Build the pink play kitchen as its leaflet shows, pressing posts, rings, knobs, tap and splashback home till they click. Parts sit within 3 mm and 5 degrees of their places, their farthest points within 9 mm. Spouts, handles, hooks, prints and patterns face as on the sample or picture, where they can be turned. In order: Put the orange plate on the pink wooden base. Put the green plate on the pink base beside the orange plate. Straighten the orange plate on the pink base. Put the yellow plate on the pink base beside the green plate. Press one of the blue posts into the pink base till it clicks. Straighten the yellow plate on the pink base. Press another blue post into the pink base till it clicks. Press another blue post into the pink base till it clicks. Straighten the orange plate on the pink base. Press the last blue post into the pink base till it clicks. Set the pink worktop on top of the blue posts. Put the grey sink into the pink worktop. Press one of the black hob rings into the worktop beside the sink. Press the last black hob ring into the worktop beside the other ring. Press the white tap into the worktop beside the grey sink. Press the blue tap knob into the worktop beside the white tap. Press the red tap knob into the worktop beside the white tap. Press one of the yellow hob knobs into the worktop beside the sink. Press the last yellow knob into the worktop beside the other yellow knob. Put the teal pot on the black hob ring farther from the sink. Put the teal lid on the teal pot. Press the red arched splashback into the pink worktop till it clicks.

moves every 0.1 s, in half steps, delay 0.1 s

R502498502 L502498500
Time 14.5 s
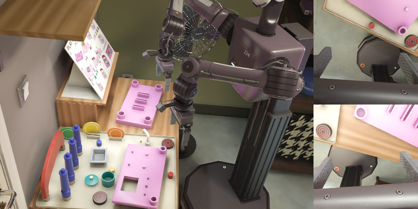C539 R523742594500600500469500595110e537658665 L536734501500600500469500595110e603647471

R502496500 L502496500
R502488500e498490496 L502488502e494490503
R502476500e498476496 L502476502e494478503
R502466502e498466496 L502466502e494466503
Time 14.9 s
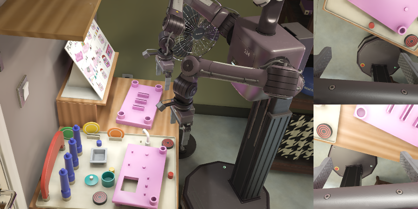C539 R523740594500600500469500595110e537657665 L536732501500600500469500595110e603646471

R504458502e498462498 L504458502e496460502
R504448502e500458498 L504448502e496456502
R502448502e500456496 L502446500e496456502
R502454500e500456496 L502454500e494458503
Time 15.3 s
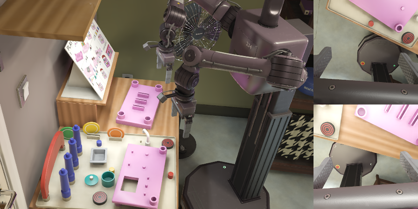C539 R523730594500600500469500595110e537648665 L536722501500600500469500595110e603637471

R502458500e498460496 L502460500e494460503
R502458500e498460496 L502460500e494460503
R502458502e498460496 L502456502e494460503
R502460502e498460496 L502458502e494460503
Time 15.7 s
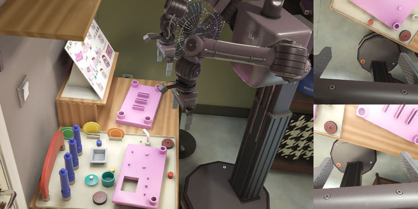C539 R523721594500600500469500595110e537639665 L536713501500600500469500595110e603628471

R502460502e498460496 L504460502e494460503
R502458500e498460496 L504458502e494460503
R502458500e498460496 L502458500e494460503
R504458502e498460496 L502458500e494460503
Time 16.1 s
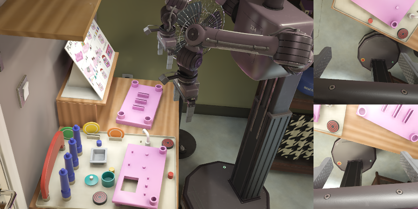C539 R523713594500600500469500595110e537630665 L536705501500600500469500595110e603619471

R504460502e498460496 L502460500e494460503
R502460500e498460496 L502460502e494460503
R502460500e498460496 L502460502e494462503
R502458502e498460496 L504458502e494462503
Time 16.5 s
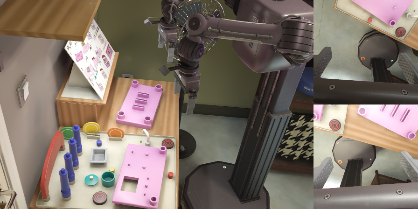C539 R523703594500600500469500595110e537621665 L536695501500600500469500595110e603610471

R502458502e498460496 L504458500e494460503
R504462500e498462496 L502462500e494462503
R504472500e495466494 L502472502e492466501
R502484502e495478494 L502484502e492478501
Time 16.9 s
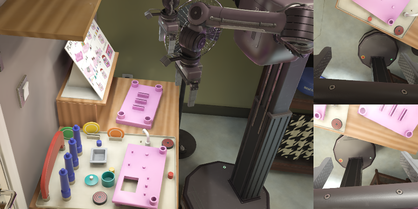C539 R523695594500600500469500595110e537612665 L536686501500600500469500595110e603601471

hold
R502498500 L502498500
R502496500
hold
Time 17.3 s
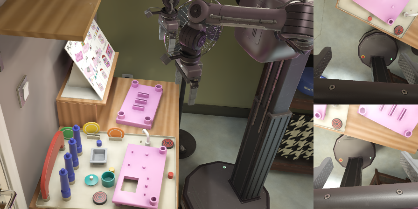C539 R523694594500600500469500595110e537609665 L536686501500600500469500595110e602598471

hold
L504498502
L502500504500502500500
L501506506500506502500
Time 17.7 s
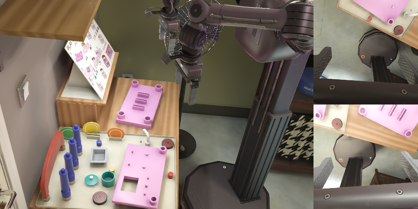C539 R523693594500600500469500595110e537609665 L536685501500600500469500595110e603598471

L497514512500512502500e486516497
L496522517500516502500e480524496
L494530523500520504500e476530496
L493534529501526506500e475536494
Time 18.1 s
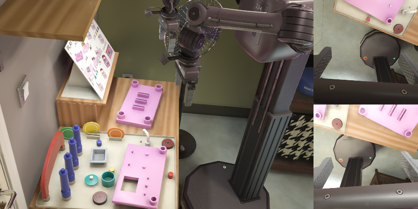C539 R523693594500600500469500595110e537609665 L535689503499600500476500597110e601601470

L491538533501530506500e473544493
L490544537503532508500e473550493
L490546543503534510500e475556492
L490546545503536512500e477562492
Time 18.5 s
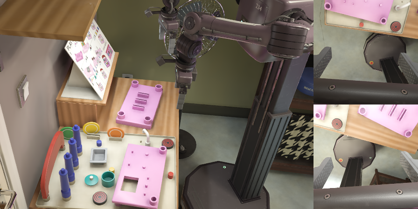C539 R523693594500600500469500595110e537609665 L532699512494600502502498600110e596610468

L491548549503536514500e479566492
L493546549503536514500e481572494
L493544549504536516500e487576495
L493542547504534518500e494578497
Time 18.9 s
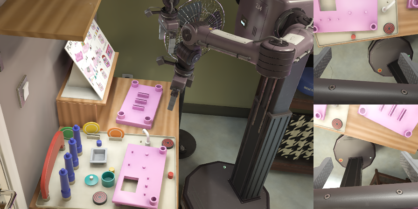C539 R523693594500600500469500595110e537609665 L530710522486599507530497595110e591624466

Re498504496 L494538545502530518500e498580498
L496534541502528518500e504578498
L497532532500526518500e510580501
L496530524498522518500e514576503
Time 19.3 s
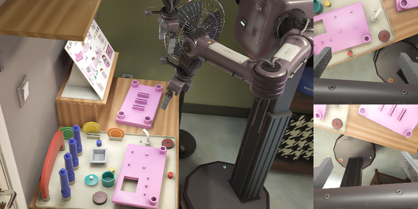C539 R523693594500600500469500595110e537609665 L528717531476596513549500587110e591641466

L498526518498518518500e522574502
L501524512496514517500e524570504
L502522504493512515500e527562505
L502520498493510513500e527556507
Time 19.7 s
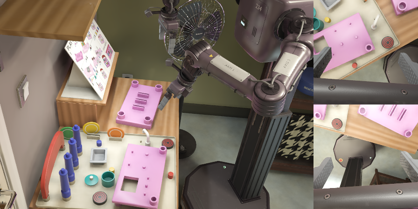C539 R523693594500600500469500595110e537609665 L527724535465593514561511578110e596658466

L503520494491506511500e527550505
L505518491491504511500e527544507
L507514489493504509500e529538505
L509512487492504505500e523530506
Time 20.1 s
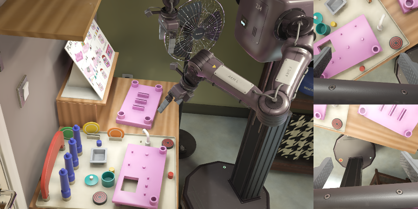C539 R523693594500600500469500595110e537609665 L528729533458590511564521574110e602669467

L507510489492502505500e517524506
L505508491494502505500e513518505
L505504493496500502500e508512503
L504500496498500500500e502506504
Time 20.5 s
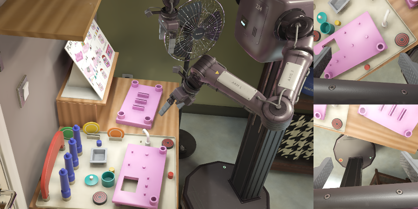C539 R523693594500600500469500595110e537609665 L529731531456589507565527571110e607674468

hold
hold
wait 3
L504496502
hold
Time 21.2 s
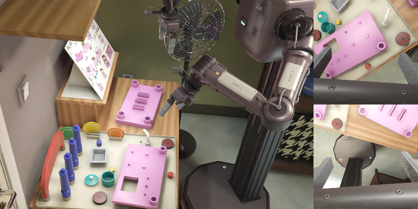C539 R523693594500600500469500595110e537609665 L529731530456589507565527571110e607675468

hold
hold
L502498504
L499496512502500504500
L494494525505502506500e501516510
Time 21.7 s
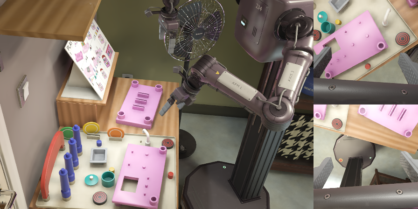C539 R523693594500600500469500595110e537609665 L529731531456589507565527571110e607675468

L490490537509502509500e506528518
L485486550511500513500e506534523
L482480556514498515500e509542529
L478474561516496517500e514548537
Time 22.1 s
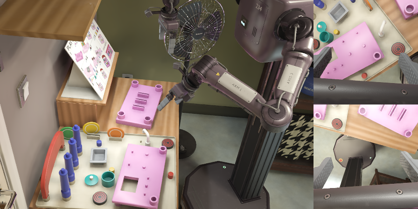C539 R523693594500600500469500595110e537609665 L526729538450586512563527573110e608680472

L478470557518492516500e522554542
L479466546520486516500e529558549
L479466530520480514500e538558555
L481470512519474510500e546558558
